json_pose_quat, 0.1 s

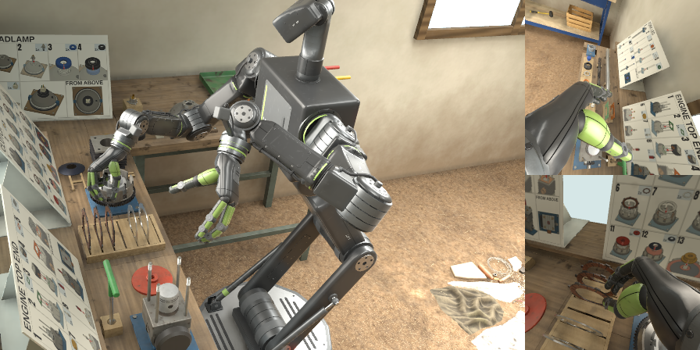R 536 -80 127, -1 56 -83, 100 -1 -2, 13, tips 15 33 125, 24 61 126, 6 61 125, -10 40 66, -21 39 59. L 475 390 430, 79 -3 -61, 19 -94 29, 96, tips 15 12 123, 21 -106 124, 4 -106 125, -13 -107 122, -28 -104 102. Base. Camera 808 1262 1186, -40 -72 -57, -91 40 14
{"right": {"position": [0.536, -0.080, 0.127], "rotation": [0.215, -0.682, -0.670, -0.201], "gripper": 0.013, "thumb": [0.015, 0.033, 0.125], "index": [0.024, 0.061, 0.126], "middle": [0.006, 0.061, 0.125], "ring": [-0.010, 0.040, 0.066], "little": [-0.021, 0.039, 0.059]}, "left": {"position": [0.475, 0.390, 0.430], "rotation": [0.091, 0.884, 0.151, 0.434], "gripper": 0.096, "thumb": [0.015, 0.012, 0.123], "index": [0.021, -0.106, 0.124], "middle": [0.004, -0.106, 0.125], "ring": [-0.013, -0.107, 0.122], "little": [-0.028, -0.104, 0.102]}, "base": [0.000, 0.000, 0.000]}

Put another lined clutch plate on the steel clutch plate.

{"right": {"position": [0.536, -0.077, 0.124], "ring": [-0.010, 0.040, 0.065]}, "left": {"position": [0.475, 0.389, 0.430]}}
